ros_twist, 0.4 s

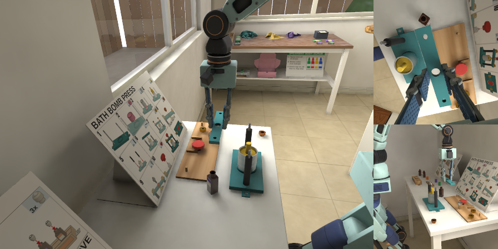R 453 -195 175, 0 -1 -100, 100 0 0, 29. Base. Camera 387 431 533, 22 -83 -50, -97 -23 -5

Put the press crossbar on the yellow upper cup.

twist: {linear: {x: -0.153, y: 0.035, z: 0.008}, angular: {x: -0.01, y: -0.01, z: 0.01}}
gripper: {position: 0.000}
cmd_vel: {linear: {x: 0.000, y: 0.000}, angular: {z: 0.000}}
